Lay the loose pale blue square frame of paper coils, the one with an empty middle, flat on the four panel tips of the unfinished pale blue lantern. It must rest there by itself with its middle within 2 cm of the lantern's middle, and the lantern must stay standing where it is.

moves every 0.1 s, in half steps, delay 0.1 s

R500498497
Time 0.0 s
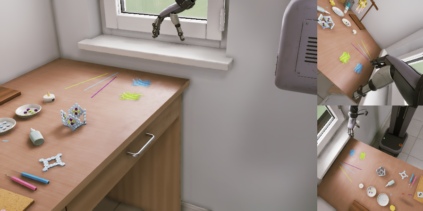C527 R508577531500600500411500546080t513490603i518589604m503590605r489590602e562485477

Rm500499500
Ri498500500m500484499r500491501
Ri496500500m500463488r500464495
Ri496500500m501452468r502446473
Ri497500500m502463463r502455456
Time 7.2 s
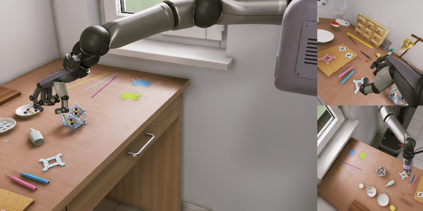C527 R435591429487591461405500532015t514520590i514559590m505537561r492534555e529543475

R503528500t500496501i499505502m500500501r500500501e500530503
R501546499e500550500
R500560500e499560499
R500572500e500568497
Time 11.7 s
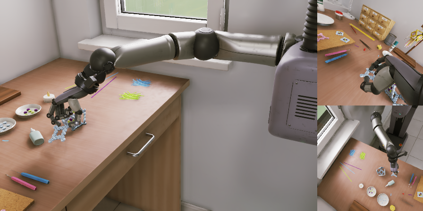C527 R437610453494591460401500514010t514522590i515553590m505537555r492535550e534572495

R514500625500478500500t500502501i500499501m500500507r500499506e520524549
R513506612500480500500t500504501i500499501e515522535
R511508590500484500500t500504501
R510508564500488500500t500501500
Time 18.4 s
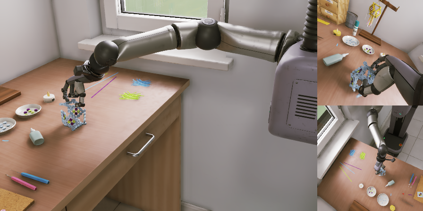C527 R434611480476593474427500569023t514514591i513563592m505537556r492535550e535566497

R503520503512502489500
R504524502512502489500
R503518500
R503510500506502497500
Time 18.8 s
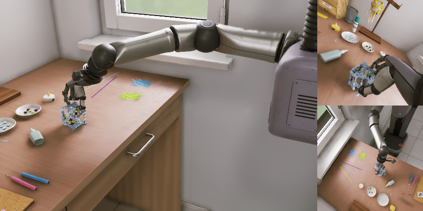C527 R435615481480596479428500569023t514514591i513563592m505537556r492535550e534567494

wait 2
R500502497500500500500i501495499
Rt500504499i501494498m500501499r500501499
Rt500505499i501493498m500501498r500501498
Rt500502499i500497499m500500499r500500499
Rt499500500i500500501m500499501r500499501
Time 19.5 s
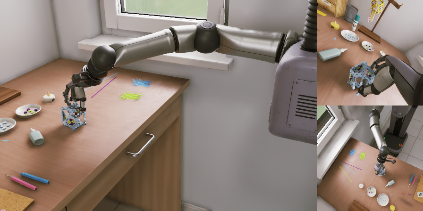C527 R435615481480596481428499570024t514514590i513564592m505537555r492535548e534567493

Rt499498500i500502500
Rt499497500i500503500
R501500499t498496501i499504500
Rt500496501i499503500
Rt500498500i499503500m500500502r500500501
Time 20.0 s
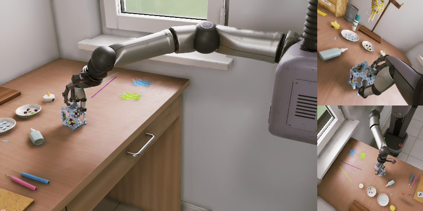C527 R435616481480596481428499570028t513511591i513567592m505536556r492535550e534567493

Ri500502500m500500504r500499503
Rm500500505r500499504
Rr500499504
R501492499m500500503r500500503
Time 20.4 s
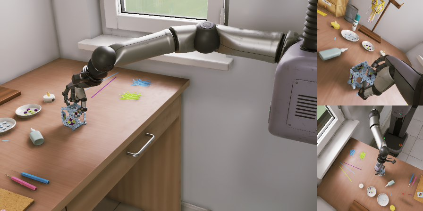C527 R435616481480596481428499570030t513510591i513569592m505536560r492534553e534567493

R501480499
R506458497
R512432492
R526414484e515454519
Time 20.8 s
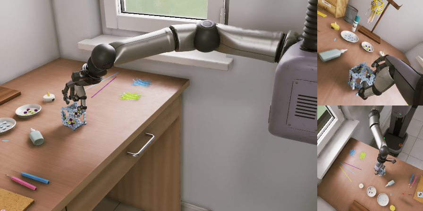C527 R435612481480596481428499570030t513510591i513569592m505536562r492534555e534564494

R539402475e521446526
R548408473
R547422471
R538446476
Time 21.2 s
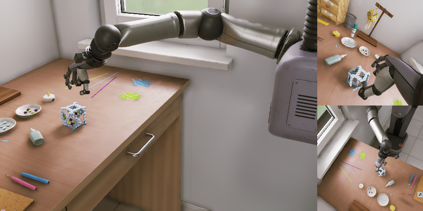C527 R440599478480596481428499570030t513510591i513569592m505536562r492534555e537558497

R522470485
hold
hold
R501498499
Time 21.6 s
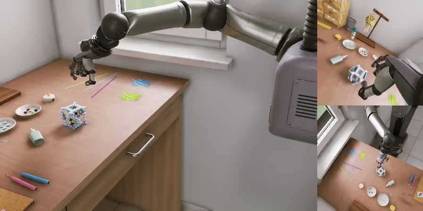C527 R444592475480596481428499570030t513510591i513569592m505536562r492534555e540553499

hold
hold
hold
hold
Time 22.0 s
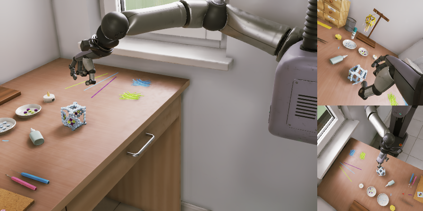C527 R444592475480596481428499570030t513510591i513569592m505536562r492534555e540553499

hold
hold
hold
hold
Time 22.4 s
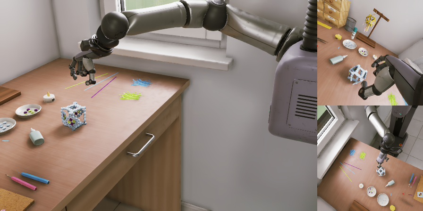C527 R444592475480596481428499570030t513510591i513569592m505536562r492534555e540553499

done
